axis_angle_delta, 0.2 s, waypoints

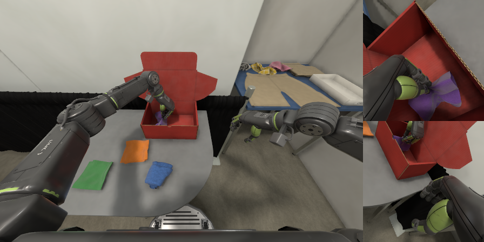R 388 -238 963, 8 5 -100, 81 57 9, 50, tips 15 14 125, 21 79 125, 4 79 125, -13 80 122, -28 81 110. L 577 95 870, 0 30 -95, 2 95 30, 0, tips 13 -41 126, 23 -51 126, 3 -52 127, -13 -47 122, -28 -49 110. Base. Head 0 48. Camera 102 -2 1360, 67 0 -74, 0 -100 0

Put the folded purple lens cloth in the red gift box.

right position: 0.0 0.0 0.0; gripper: 4.9; thumb: 0.0 0.0 0.0; index: 0.0 0.0 0.0; middle: 0.0 -0.1 0.0; ring: 0.0 0.0 0.0; little: 0.0 0.0 0.0
left position: 0.0 -1.3 -1.3; rotation: 0.99 -0.14 0.00 3.1; thumb: 0.4 -2.6 -1.0; index: -0.4 1.3 -0.5; middle: 0.2 1.0 -0.5; ring: 0.0 0.0 0.0; little: 0.0 0.0 0.0
base: 0.0 0.0 0.0
